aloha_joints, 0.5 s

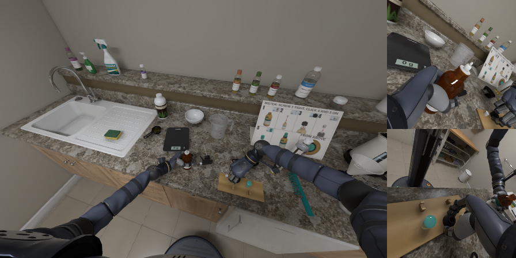R joints 56 38 -84 73 107 -72 -103, 461 -179 937, 0 0 -100, -59 80 0, 30, tips 15 21 124, 23 66 125, 7 67 126, -10 40 66, -22 39 60. L joints 8 29 -34 85 114 -18 -10, 520 70 977, 10 -95 -31, -99 -11 0, 17, tips 15 -23 123, 22 -57 124, 3 -53 124, -12 -63 121, -28 -75 109. Torso joints 902. Base. Head 8 45. Camera 131 11 1617, 70 10 -71, 14 -99 0
[0.134, 0.502, -0.592, 1.479, 1.985, -0.308, -0.176, 0.18, 0.015, -0.023, 0.123, 0.022, -0.057, 0.124, 0.003, -0.053, 0.124, -0.012, -0.063, 0.121, -0.028, -0.075, 0.109, 0.978, 0.667, -1.459, 1.272, 1.876, -1.261, -1.794, 0.31, 0.015, 0.021, 0.124, 0.023, 0.066, 0.125, 0.007, 0.067, 0.126, -0.010, 0.040, 0.066, -0.022, 0.039, 0.060, 0.902, 0.000, 0.000, 0.000, 0.138, 0.784]

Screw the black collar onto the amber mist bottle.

[0.135, 0.504, -0.594, 1.479, 1.983, -0.306, -0.174, 0.02, 0.017, -0.050, 0.115, 0.020, -0.041, 0.118, 0.004, -0.044, 0.120, -0.012, -0.059, 0.120, -0.028, -0.075, 0.109, 0.979, 0.667, -1.459, 1.272, 1.876, -1.262, -1.794, 0.13, 0.016, 0.037, 0.121, 0.023, 0.060, 0.124, 0.006, 0.060, 0.123, -0.010, 0.040, 0.063, -0.021, 0.040, 0.057, 0.902, 0.000, 0.000, 0.000, 0.136, 0.784]
